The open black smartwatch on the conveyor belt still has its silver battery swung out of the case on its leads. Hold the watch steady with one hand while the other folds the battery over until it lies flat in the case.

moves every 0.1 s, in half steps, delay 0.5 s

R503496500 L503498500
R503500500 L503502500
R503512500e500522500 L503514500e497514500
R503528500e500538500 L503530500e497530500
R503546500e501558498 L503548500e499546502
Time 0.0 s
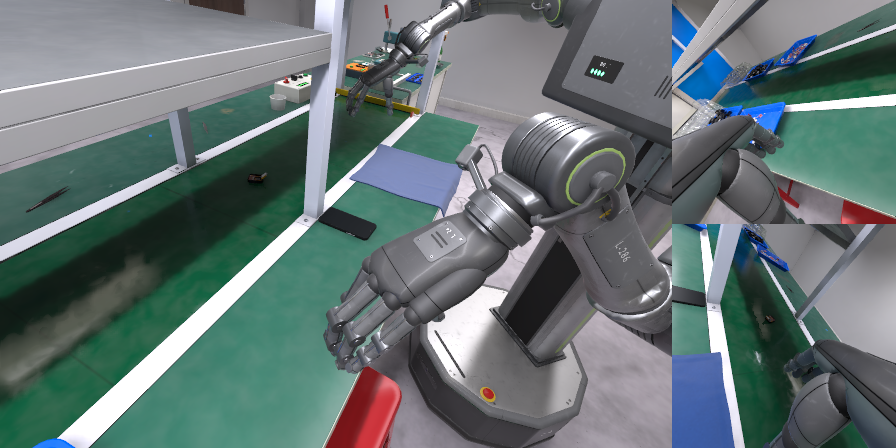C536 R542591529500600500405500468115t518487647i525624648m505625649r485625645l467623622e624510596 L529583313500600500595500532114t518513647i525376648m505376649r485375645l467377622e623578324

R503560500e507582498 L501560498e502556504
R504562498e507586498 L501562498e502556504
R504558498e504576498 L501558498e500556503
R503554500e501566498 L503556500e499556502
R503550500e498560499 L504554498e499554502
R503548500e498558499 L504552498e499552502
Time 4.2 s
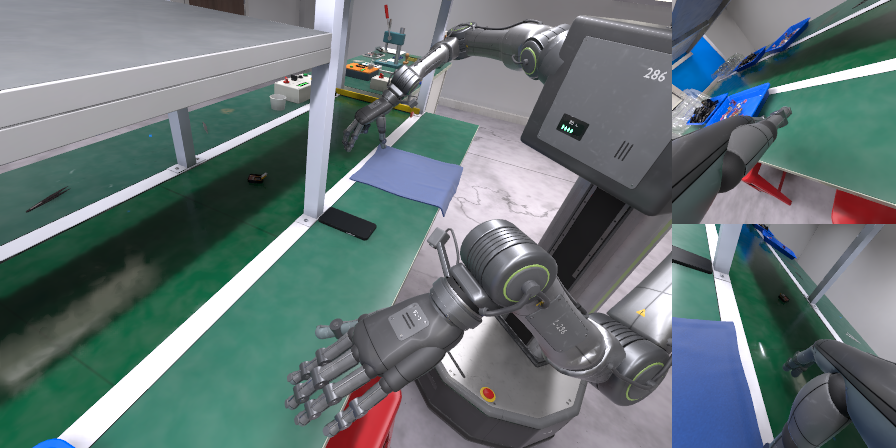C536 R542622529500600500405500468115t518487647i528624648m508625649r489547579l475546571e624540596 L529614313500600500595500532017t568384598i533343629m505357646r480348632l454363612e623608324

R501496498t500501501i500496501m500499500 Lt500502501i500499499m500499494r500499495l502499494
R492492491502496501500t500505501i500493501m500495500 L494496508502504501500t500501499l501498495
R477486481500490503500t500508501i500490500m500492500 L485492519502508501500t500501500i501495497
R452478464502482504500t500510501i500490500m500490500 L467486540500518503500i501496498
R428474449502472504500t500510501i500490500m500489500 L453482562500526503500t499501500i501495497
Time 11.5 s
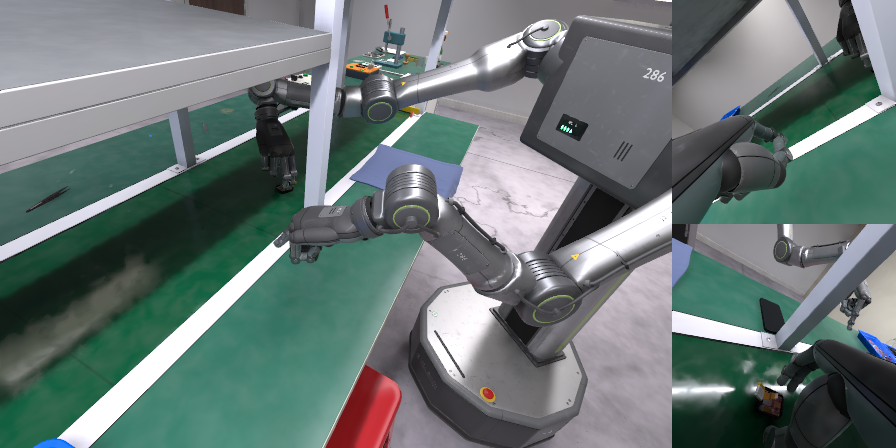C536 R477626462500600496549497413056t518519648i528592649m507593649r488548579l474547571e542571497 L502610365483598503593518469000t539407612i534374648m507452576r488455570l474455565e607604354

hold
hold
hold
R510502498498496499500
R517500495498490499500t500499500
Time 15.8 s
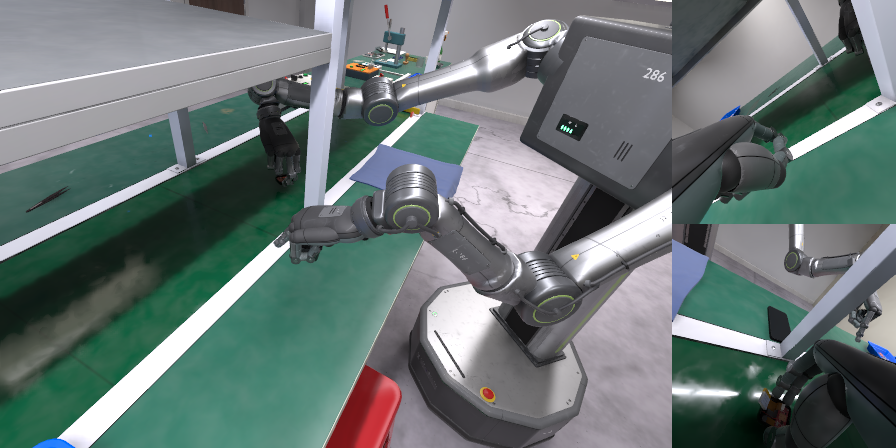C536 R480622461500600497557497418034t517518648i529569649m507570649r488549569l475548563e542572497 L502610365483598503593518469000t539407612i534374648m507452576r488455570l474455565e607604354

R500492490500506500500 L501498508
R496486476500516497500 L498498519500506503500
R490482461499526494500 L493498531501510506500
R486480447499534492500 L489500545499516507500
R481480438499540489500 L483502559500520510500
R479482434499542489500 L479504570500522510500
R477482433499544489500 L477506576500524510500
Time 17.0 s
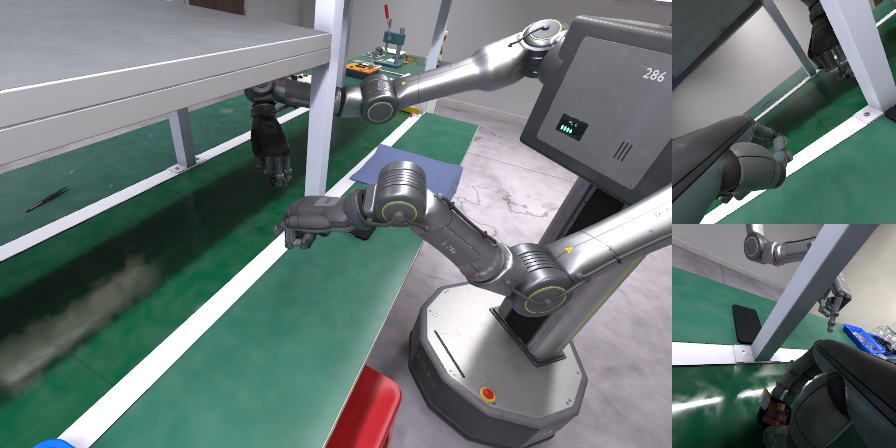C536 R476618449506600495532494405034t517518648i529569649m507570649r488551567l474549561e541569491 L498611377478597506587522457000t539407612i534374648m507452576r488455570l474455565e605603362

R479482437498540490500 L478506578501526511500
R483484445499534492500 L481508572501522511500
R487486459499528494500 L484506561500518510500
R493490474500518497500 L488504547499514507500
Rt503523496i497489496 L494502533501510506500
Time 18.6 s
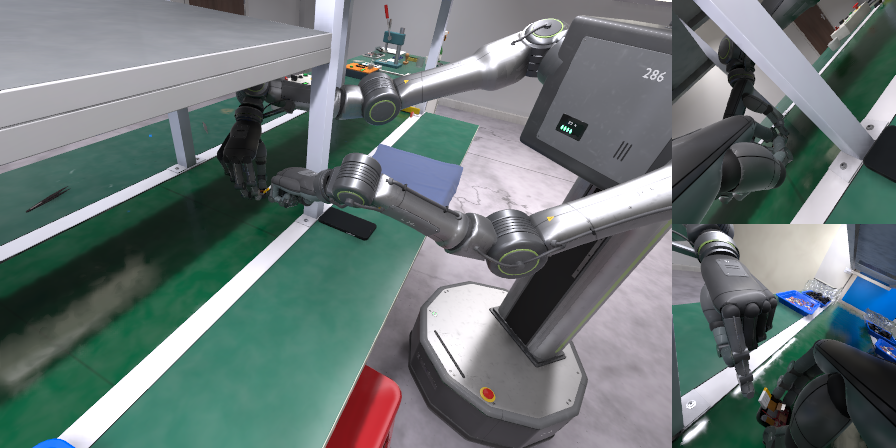C536 R466612425517598488478492403034t518518648i527570649m507569649r488551567l474549561e540566480 L488615410467593514563533430000t539407612i534374648m507452576r488455570l474455565e600596375

Rt501523496m500490496 L489486504
L486488504i500496497
L486492504i500495497
L485494506
L486500504i501495497
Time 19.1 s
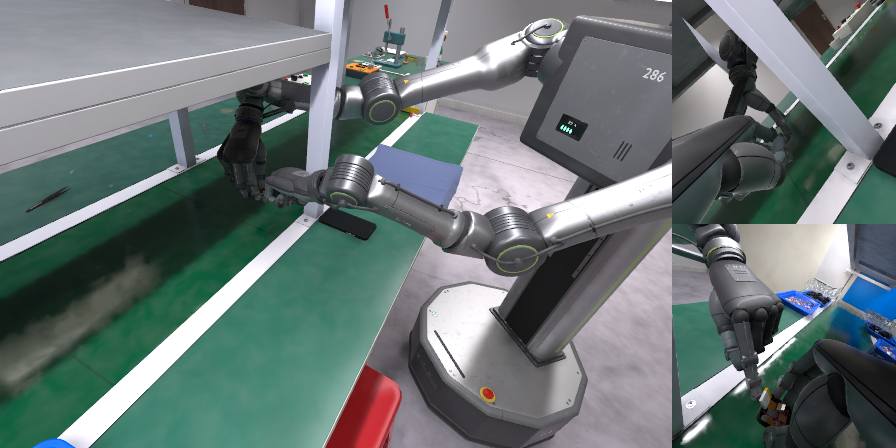C536 R466612425517598488478492403034t518518648i527570649m507569649r488551567l474549561e540566480 L484615410467593514563533430000t539407612i534374648m507452576r488455570l474455565e597593374

L487504503
L489506501
L493508502
L497514500
L500518500
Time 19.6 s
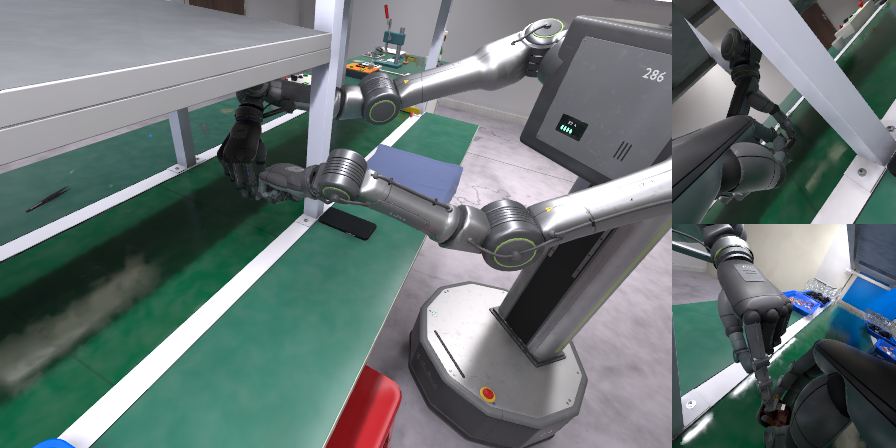C536 R466612425517598488478492403034t518518648i527570649m508570649r488551567l474549561e540566480 L481614411467593515563533430000t539407612i533374648m507452576r488455570l474455565e594589373

Li500496498
Li500496497
L504492498i500496497
L508480499i501495496
L522474495
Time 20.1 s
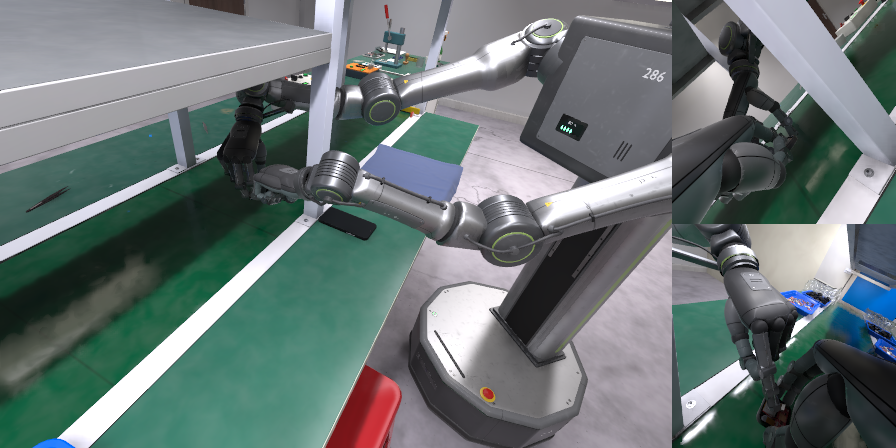C536 R466612425517598488478492403034t518518648i527570649m508570649r488551567l474549561e540566480 L478616412467593515563534430000t539407612i534374648m507452576r488455570l474455565e593587373

L540472491i501496497
L557478487i500499499
L562482483
L548488488500502500500
hold
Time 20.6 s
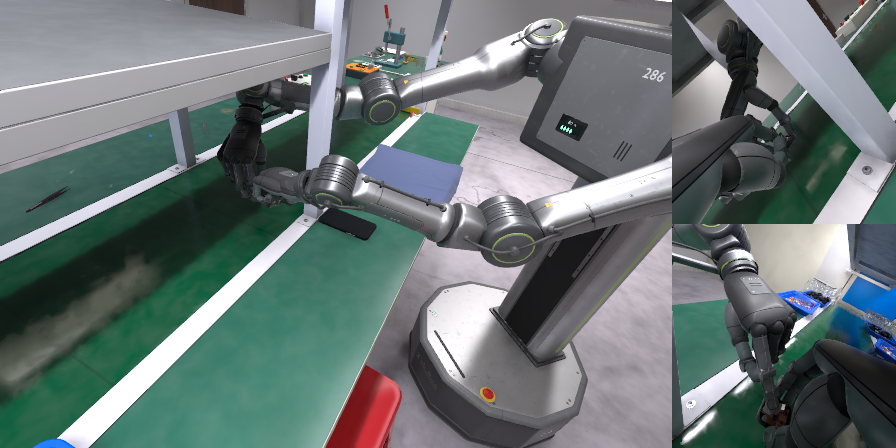C536 R466612425517598488478491403034t517518648i527570649m508570649r488551567l474549561e540566480 L478616411466593515563534430000t539407612i534371646m507452576r488455570l474455565e593588373

hold
hold
hold
hold
hold
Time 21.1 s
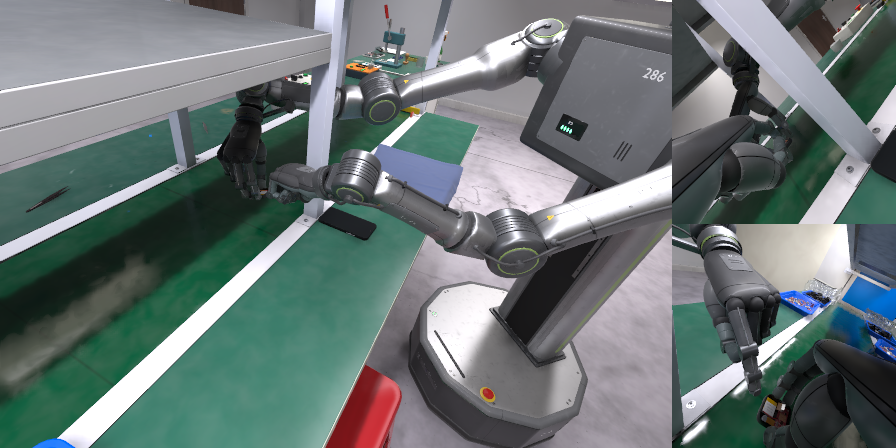C536 R466612425517598488478491403034t517518648i527570649m508570649r488551567l474549561e540566480 L488612409466593515562534430000t539407612i534369644m507452576r488455570l474455565e600597375

hold
L504496498
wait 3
R508498509500496503500
R513500518501488506500t501523496i499489496
R521504535501478508500
R528506545501468508500
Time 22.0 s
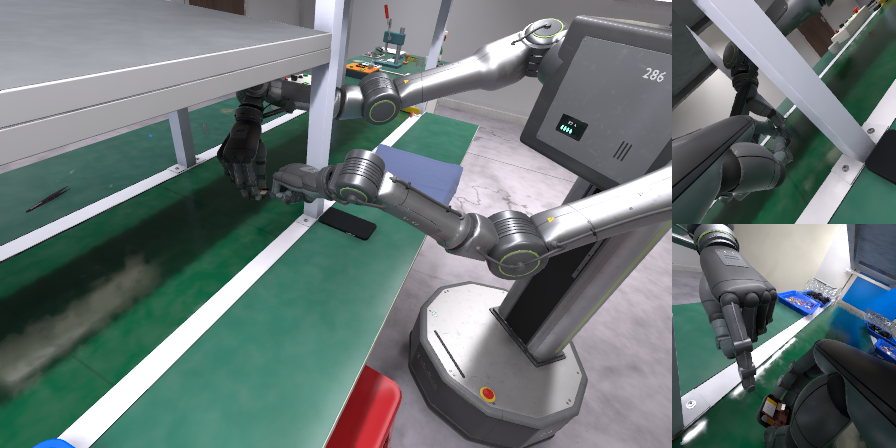C536 R466612425517598488478492403034t517518648i527570649m508570649r488551567l474549561e540566480 L489612409466593515562534429000t539407612i534369644m507452576r488455570l474455565e600597374

R530510555501462511500
R532512559501458511500
R531512561501458511500
R529512559501456511500
R529512559501456511500
R529514559503456513500
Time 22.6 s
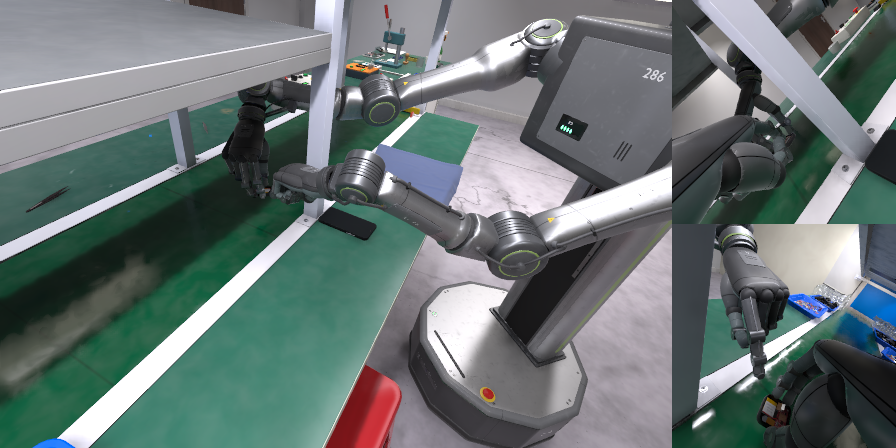C536 R469614431514599490491491401034t517518648i528569649m508570650r488551567l474549561e540568484 L489612409466593515562534429000t539407612i534369644m507452576r488455570l474455565e600597374

R531514561503456513500
R529514559502456510500
R530512558502458510500
R530514555504462508500
R527522543502470507500
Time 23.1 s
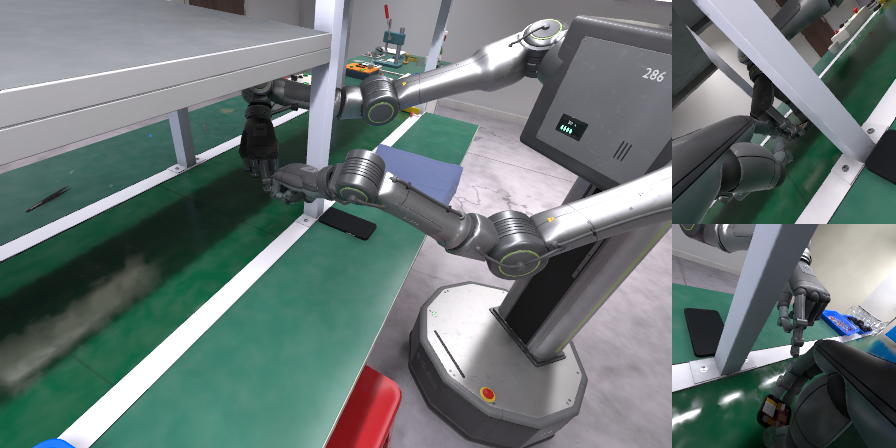C536 R474617444507600494523492403034t517518648i528569649m508570650r488551567l474549561e541570490 L489612409466593515562534429000t539407612i534369644m507452576r488455570l474455565e600597374

R520530529502480504500
R513534513502490501500
R508534506
R504524501
R503514500
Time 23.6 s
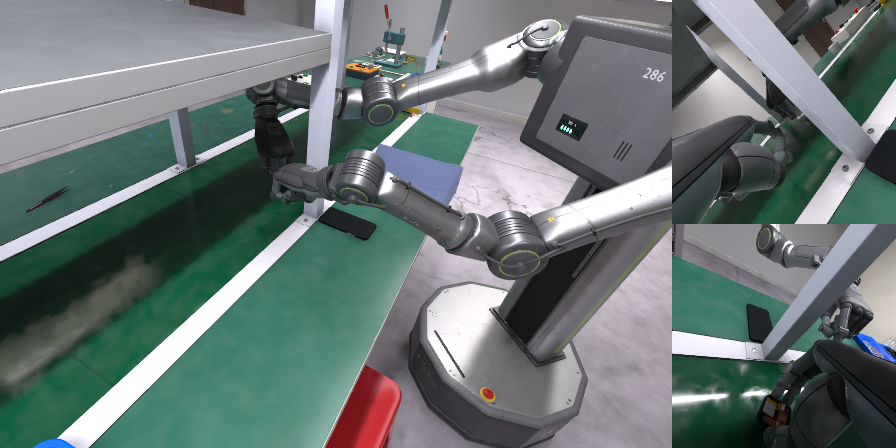C536 R479621456500600497551497414034t517518648i528569649m508570650r488551567l474549561e543573495 L489612409466593515562534429000t539407612i534369644m507452576r488455570l474455565e600597374

hold
R504500498t503523497m499489495
hold
R506498499
hold
